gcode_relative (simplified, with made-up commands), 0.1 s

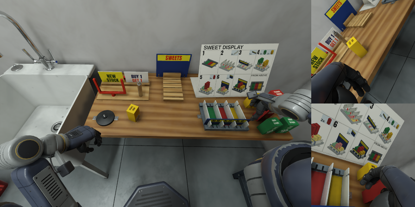R 367 -497 138, 5 -5 -100, 81 -58 7, 65, tips 14 7 124, 24 87 125, 7 87 125, -10 41 64, -22 40 58. L 332 200 102, 1 0 -100, -77 64 0, 14, tips 15 -32 124, 24 -61 126, 7 -60 125, -10 -40 66, -22 -40 59. Base. Camera 106 -13 615, 61 -10 -78, -16 -99 0

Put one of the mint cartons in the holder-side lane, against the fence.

T1 G91 G1 X-5.0 Y-23.9 Z7.1 A0.4 B0.0 C-7.6 S65.5
T1 M100 (ring) 0.0 -0.1 1.6
T1 M100 (little) 1.0 -0.4 1.5
